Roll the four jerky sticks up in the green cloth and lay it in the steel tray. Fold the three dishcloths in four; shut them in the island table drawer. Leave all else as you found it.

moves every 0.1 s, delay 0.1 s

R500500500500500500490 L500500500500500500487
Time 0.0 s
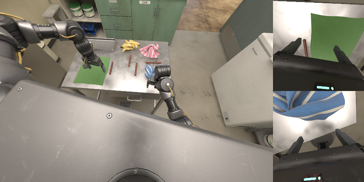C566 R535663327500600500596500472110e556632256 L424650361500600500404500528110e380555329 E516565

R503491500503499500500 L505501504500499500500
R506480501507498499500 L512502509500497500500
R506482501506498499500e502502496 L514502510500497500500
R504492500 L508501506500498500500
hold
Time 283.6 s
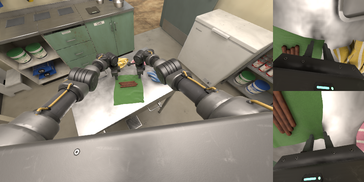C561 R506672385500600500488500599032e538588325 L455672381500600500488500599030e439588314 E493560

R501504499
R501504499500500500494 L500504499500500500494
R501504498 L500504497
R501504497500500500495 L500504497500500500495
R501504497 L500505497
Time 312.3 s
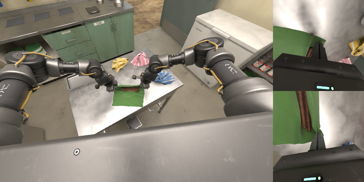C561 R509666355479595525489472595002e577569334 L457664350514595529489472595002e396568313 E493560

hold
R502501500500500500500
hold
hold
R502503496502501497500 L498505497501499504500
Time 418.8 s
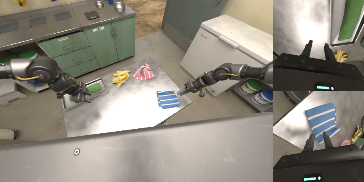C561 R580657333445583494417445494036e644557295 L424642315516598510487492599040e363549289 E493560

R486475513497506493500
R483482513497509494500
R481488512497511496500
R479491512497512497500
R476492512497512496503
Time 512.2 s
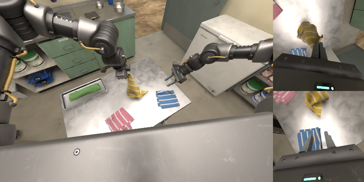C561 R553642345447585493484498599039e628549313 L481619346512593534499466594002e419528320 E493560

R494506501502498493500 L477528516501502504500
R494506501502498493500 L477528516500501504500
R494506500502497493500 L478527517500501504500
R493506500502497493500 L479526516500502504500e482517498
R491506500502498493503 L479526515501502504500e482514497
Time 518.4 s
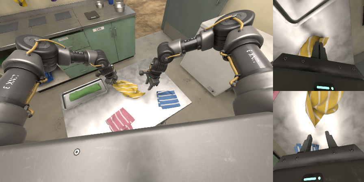C561 R523650343481598498475497597045e589547335 L457664361505598519524480595002e416560320 E493560

R514495501499503501500 L518511491495506501500e513507502
R514496501499503501500 L519509492496506501500
R512497501499503501500 L517507491496506502500
R512498501499503500500 L516506492497505502500
R511499501499503500500 L517506492497505501500
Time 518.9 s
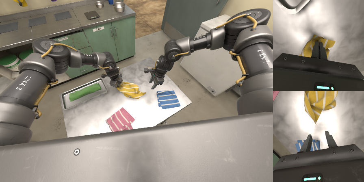C561 R529647344479598498480498598045e596546333 L465668356504599511535488593002e425563321 E493560

R511500501499504500500 L517506492497505501500
R511500501499504500500e502496499 L517505491497505501500
R509500501e499496500 L513504493497504501500
R505500501500501500500e496498501 L508502497
Re494498502 L503502500
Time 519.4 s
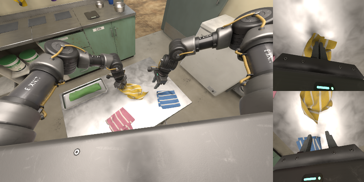C561 R533646344479598498485499599045e599544332 L472669352503600506542493590002e431563322 E493560

hold
hold
hold
hold
R502502501
hold
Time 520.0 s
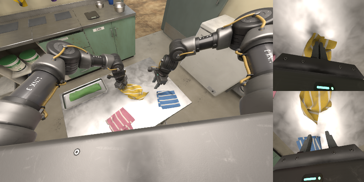C561 R533646344479598498485499599045e599545332 L473670352503600506542493590002e432564321 E493560

hold
R501501501
hold
hold
L501501501 B500500500
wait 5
L501501501
hold
L501501500500500500510
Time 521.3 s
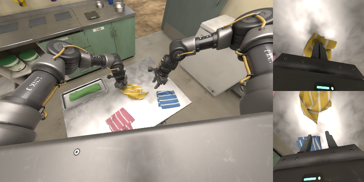C561 R533646344479598498485499599045e599545332 L473670352503600506542493590002e431564321 E493560

L500502500500500500505
L500502500500500500508
hold
L501500501500500500510
hold
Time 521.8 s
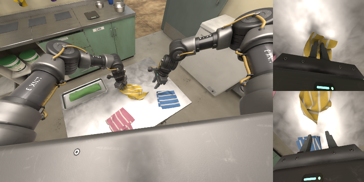C561 R533646344479598498485499599045e599545332 L472670352503600506542493590016e431564321 E493560

L501498501
L501495500
L501491500500500500504
L500488501
L499486501
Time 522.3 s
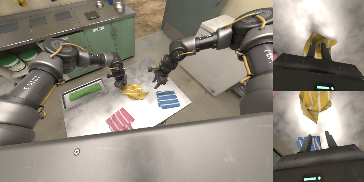C561 R533646344479598498485499599045e599545332 L472667352503600506542493590020e430561322 E493560

L499486501
L500489501500502501504
L501493502499507501500
L502496502499512500500
L501498502499514500500
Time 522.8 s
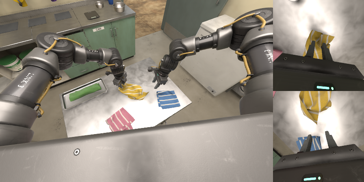C561 R533646344479598498485499599045e599545332 L472661353503600505550494586024e429557322 E493560

L501499501498515500500
L501499502498515501500
L501499502499515501503
L501499502499516500500
L501499502499516500504
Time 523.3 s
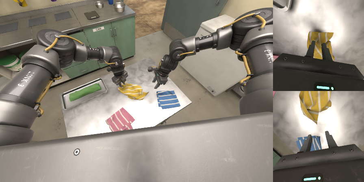C561 R533646344479598498485499599045e599545332 L472660353503600502571496570027e431555322 E493560

L501499503499515501500
L502499502498515501500
L502499503498515500500
L501499503499515500503e498499501
L501499503499515500500
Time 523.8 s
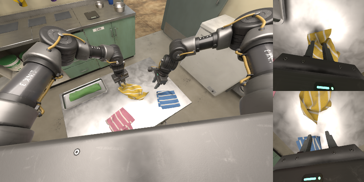C561 R533646344479598498485499599045e599545332 L472659354503600499587498548031e434553323 E493560

L501499503499515501500e499502500
L502499504499515501500
L502500504499515500500
L502500504499515500500e500502501
L502500504498515501503e502504499
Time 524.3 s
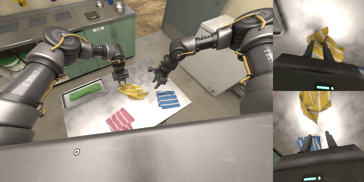C561 R533647344479598498485499599045e599545332 L472659356502600496597499524031e437554323 E493560

L502500504498515501500e503503499
L502500504499515500505e501502501
L502500505499515500500e501503500
L503501504499515500500e502504500
L503501504499515501500e504503499
